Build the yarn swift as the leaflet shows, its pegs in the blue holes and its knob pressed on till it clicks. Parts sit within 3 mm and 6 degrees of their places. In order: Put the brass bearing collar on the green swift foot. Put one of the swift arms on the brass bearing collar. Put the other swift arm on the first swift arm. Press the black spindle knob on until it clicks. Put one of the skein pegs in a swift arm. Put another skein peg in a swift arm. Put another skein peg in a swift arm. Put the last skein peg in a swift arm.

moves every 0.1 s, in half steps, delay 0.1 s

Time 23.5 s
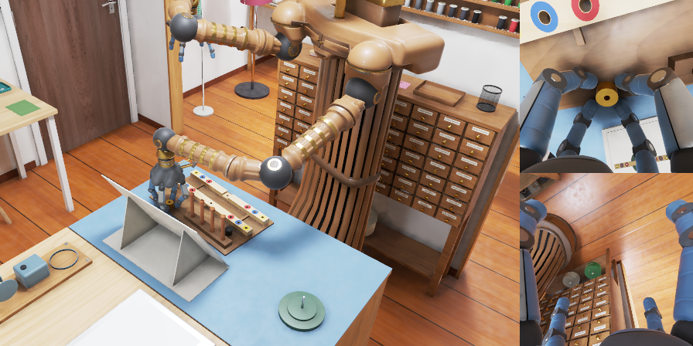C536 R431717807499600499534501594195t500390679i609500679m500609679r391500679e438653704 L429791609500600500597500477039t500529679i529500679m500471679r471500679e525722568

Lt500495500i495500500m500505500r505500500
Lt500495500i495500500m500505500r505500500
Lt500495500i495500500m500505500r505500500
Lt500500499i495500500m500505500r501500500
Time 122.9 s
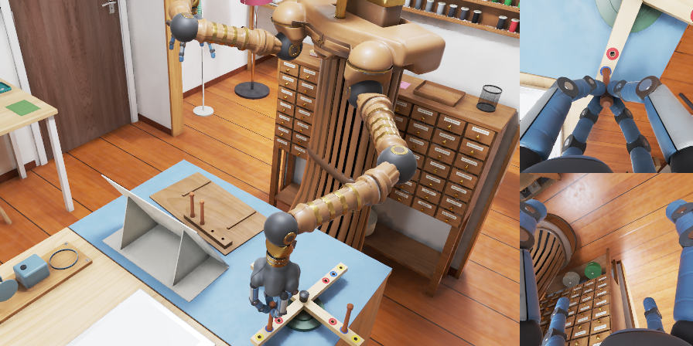C536 R431717806499600500534501594195t500390679i609500679m500609679r391500679e438653704 L521759463500600500594500534012t500516678i516500677m500485677r484500677e605680526

Lt500510501i510500501m500490501r489500501
Lm500491501
Li505500501m500495501r495500501
hold
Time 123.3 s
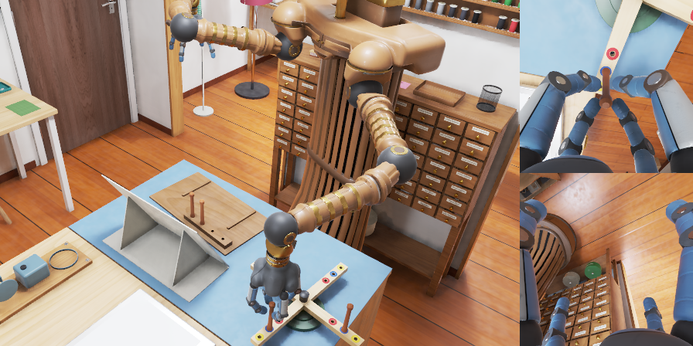C536 R431717806499600500534501594195t500390679i609500679m500609679r391500679e438653704 L521759463500600500594500534032t500526679i526500678m500474678r474500678e605680526

hold
L502474502m500499501r500500501
Re502502496 L500450506e496472500
L492438525494502506500t500501500
L481442547487506511500
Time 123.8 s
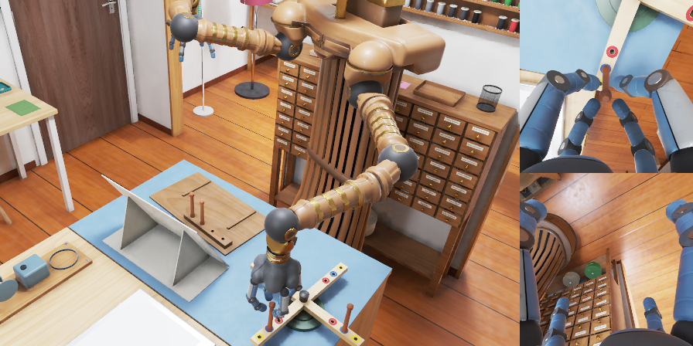C536 R431717806499600500534501594195t500390679i609500679m500609679r391500679e438653704 L521752464499600499594501534033t500526679i526500678m500473679r473500679e608676526

L473462568481508515500
L464484583477510522500e569494509
L460496591474510524500
L459496597472510524500
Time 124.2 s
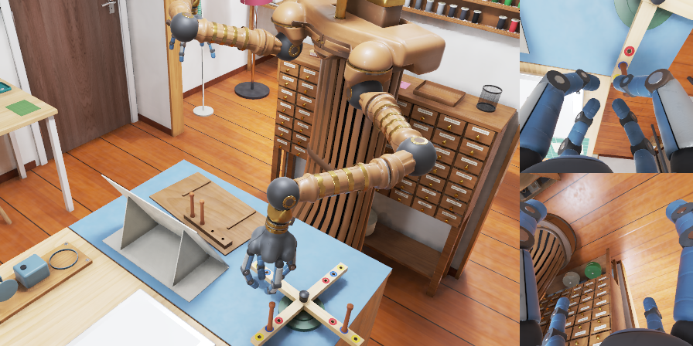C536 R432717806499600500534501594195t500390679i609500679m500609679r391500679e438653704 L513746478486598484595518527034t500527679i526500678m500473679r474500679e623673528

L455496601474510524500e537508507
L455496601473512522500
L453494602475512518500
L451496604479512515500
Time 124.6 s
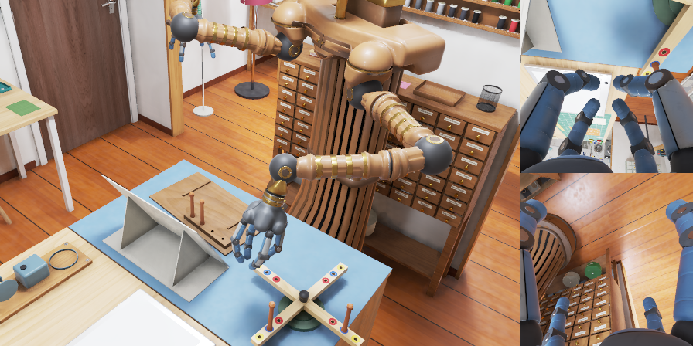C536 R431717806499600500534501594195t500390679i609500679m500609679r391500679e438653704 L503745499469588465592538513034t500527679i526500678m500473679r474500679e629675529

L451498604485510509500e461512491
L453500604488510503500e443500488
L451500602494510498500e429494487
L451502600499510492500e413494488
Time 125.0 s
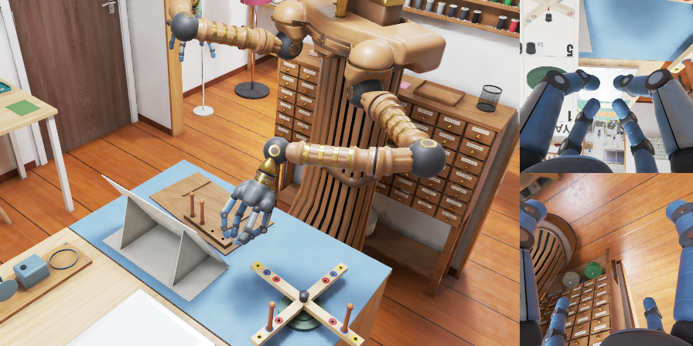C536 R431717806499600500534501594195t500390679i609500679m500609679r391500679e438653704 L492745521461582458590543501034t500527679i526500678m500473679r474500679e619676527

L449500600505510488500e401484491
L449502602511510483500
L451500598514510477500
L451502596520512473500e384488506
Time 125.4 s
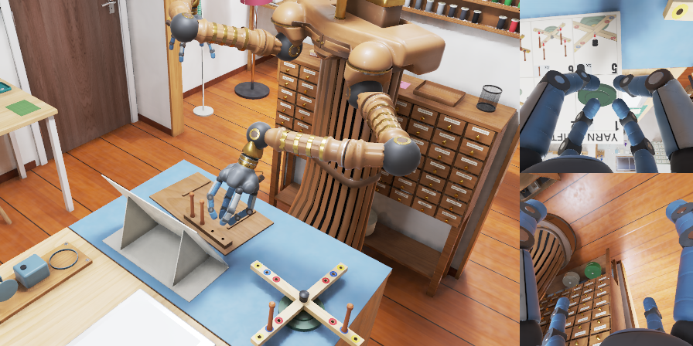C536 R431717806499600500534501594195t500390679i609500679m500609679r391500679e438653704 L481745543467588465594534496034t500527679i526500678m500473679r474500679e597673526

L450504594524512472500e383490514
L450502590526510472500
L452504590526510472500
L454504587526510474500e392516530
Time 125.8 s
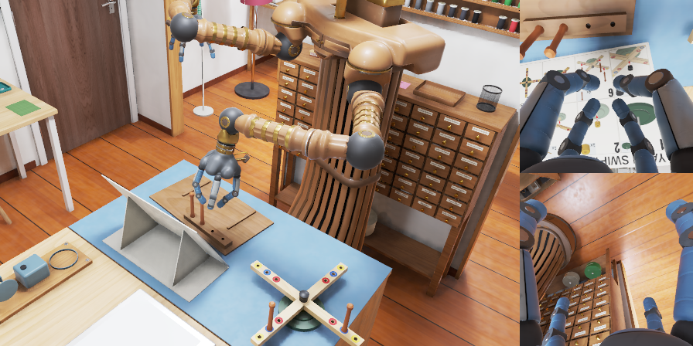C536 R431717807499600500534501594195t500390679i609500679m500609679r391500679e438653704 L470747564484597483599515493034t500527679i526500678m500473679r474500679e572672530

L461514577523510478500e410522528
L468522562519508483500e426526527
L483532537511504491500
L495536512504502498500
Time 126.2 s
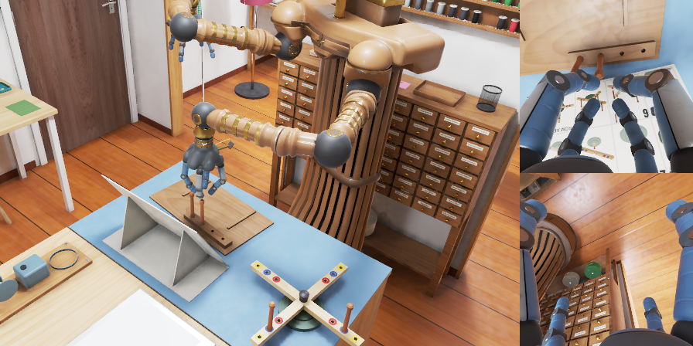C536 R431717807499600500534501594195t500390679i609500679m500609679r391500679e438653704 L463751580500600499599500487034t500527679i526500678m500473679r474500679e557677536

L502524500
L504510500
L504500500
hold
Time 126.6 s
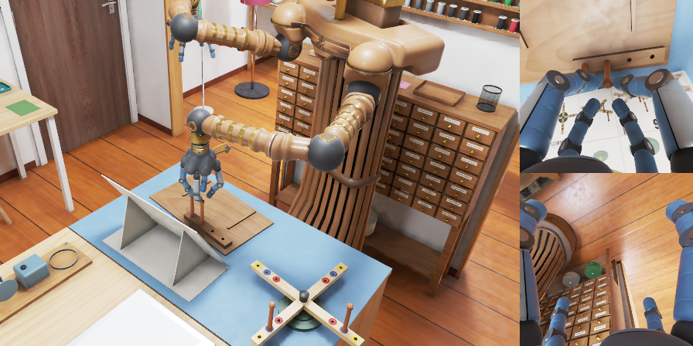C536 R431717807499600500534501594195t500390679i609500679m500609679r391500679e438653704 L462755580500600500599500487034t500527679i526500678m500473679r474500679e557679536

hold
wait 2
L504500498
hold
L504498498
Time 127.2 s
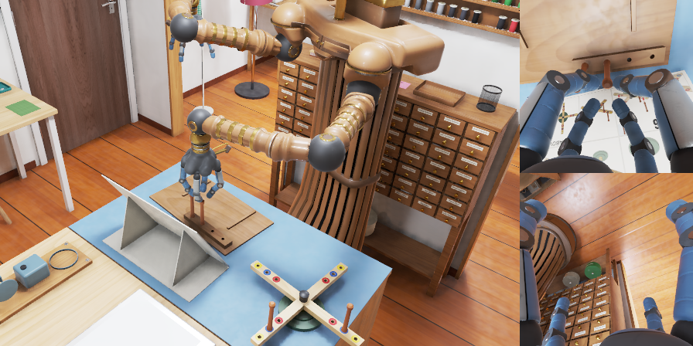C536 R431717807499600499534501594195t500390679i609500679m500609679r391500679e438653704 L463756580500600500599500487034t500527679i526500678m500473679r474500679e557679536

hold
hold
L504512502502500500500
L504526502
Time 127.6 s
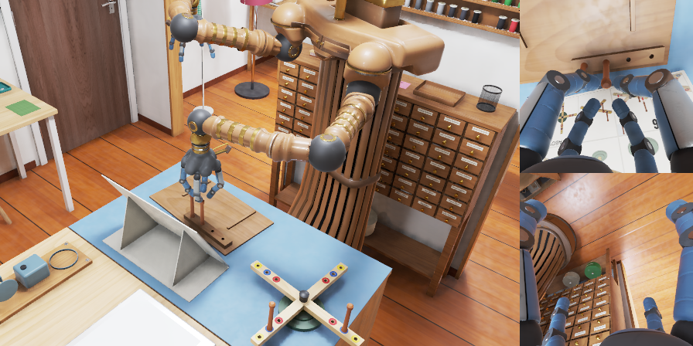C536 R431717807499600499534501594195t500390679i609500679m500609679r391500679e438653704 L463756580500600500599500487034t500527679i526500678m500473679r474500679e557680536

L504534500
L502534500
L502530500
L504524500
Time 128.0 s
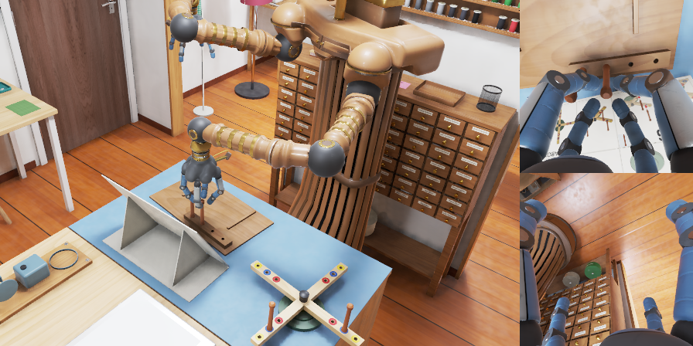C536 R431717807499600499534501594195t500390679i609500679m500609679r391500679e438653704 L463764580500600501599500487034t500527679i526500678m500473679r474500679e557685536

L504518500
L502510500e494502502
hold
hold
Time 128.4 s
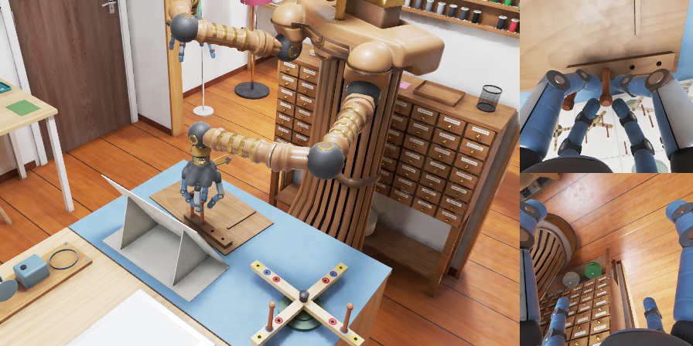C536 R431717807499600500534501594195t500390679i609500679m500609679r391500679e438653704 L463767580500600500599500487034t500527679i526500678m500473679r474500679e557686536

hold
Lt500495500i495500500m500506500r506500500
Lt500489500i490500500m500512500r512500500
Lt500489500i489500500m500513499r513500499
Lt500498499i498500499m500504498r504500498
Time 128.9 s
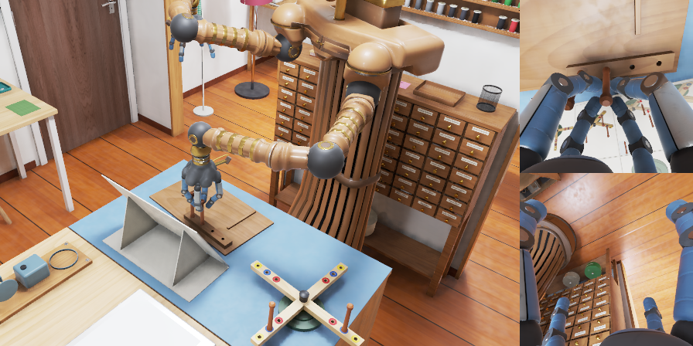C536 R431717807499600499534501594195t500390679i609500679m500609679r391500679e438653704 L463767580500600500599500487016t500518679i519500679m500482680r483500680e557685536

Lt500494497i490500495m500510495r510500495
Lt500496500i496500500m500503500r502500500
Lt500496499i494500498m500506498r506500498
Lt500492495i487500492m500513492r513500492
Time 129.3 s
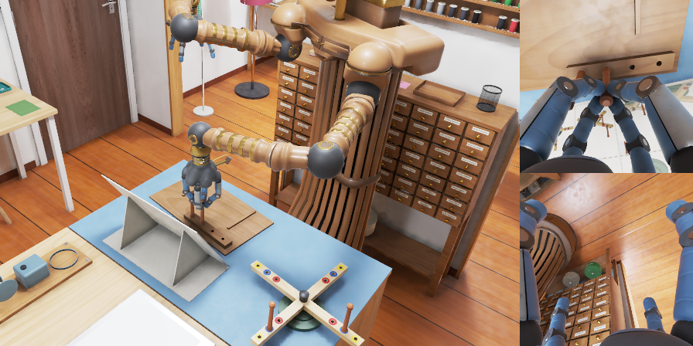C536 R431717807499600499534501594195t500390679i609500679m500609679r391500679e438653704 L463767580500600500599500487010t500515679i516500679m500486679r486499678e557686536

Lt500487491i480500486m500520486r521501486
Lt500488492i481500488m500518488r519500488
Lt500489493i482499489
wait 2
L504478502
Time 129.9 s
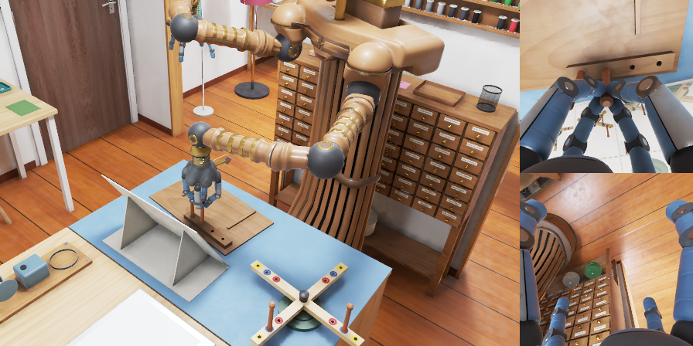C536 R431717807499600499534501594195t500390679i609500679m500609679r391500679e438653704 L463767580500600500599500487007t500514677i514501677m500488676r488500677e557686536

L508456499
L527446488494496504500
L550448474491490509500e555466478
L573462461487488513500e586468470
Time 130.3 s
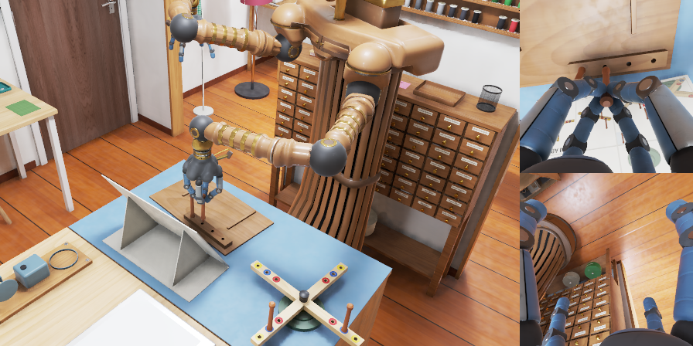C536 R431717807499600499534501594195t500390679i609500679m500609679r391500679e438653704 L466758578498600497599502489007t500514677i514501677m500488676r488500677e564680533

L589476452485486517500e602476471
L595484449483484517500e610486474
L595482451483484519500e613486482
L595486451485484517500e617488488
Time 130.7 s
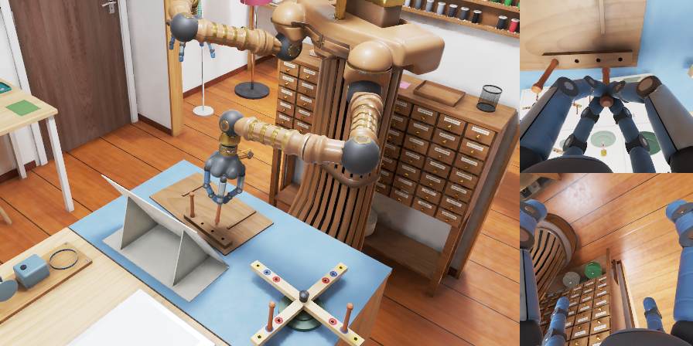C536 R431717807499600499534501594195t500390679i609500679m500609679r391500679e438653704 L484753567485598485599515499007t500514677i514501677m500488676r488500677e589675527

L593484451487484517500e624490493
L593484451491486515500e621496504
L593486451493486513500e625502509
L593488449497484510500e622502520
